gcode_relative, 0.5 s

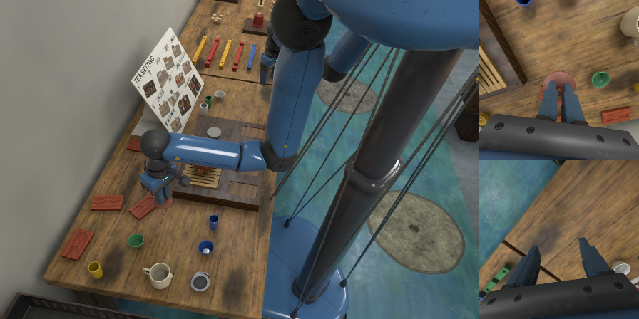R 508 -301 117, 0 0 -100, 0 100 0, 64. L 289 437 136, 0 0 -100, -10 99 0, 13. Base. Camera -265 762 985, 44 -52 -73, -71 -70 8

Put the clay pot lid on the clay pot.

T2 G91 G1 X41.0 Y-132.8 Z21.6 A0.0 B0.0 C0.0 S7.7
